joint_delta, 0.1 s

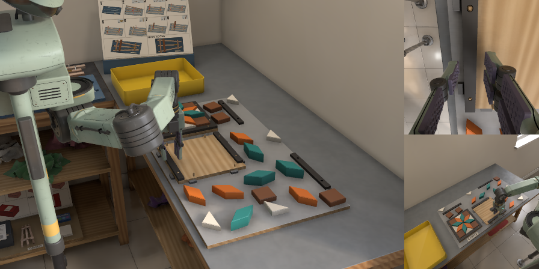R joints 77 106 -79 144 -72 83 -23, 506 -9 65, 0 0 -100, 100 1 0, 34. Torso joints 618. Base. Camera 128 -1296 886, 31 81 -49, 93 -36 -1

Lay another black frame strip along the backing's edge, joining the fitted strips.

R500502512455516520459500
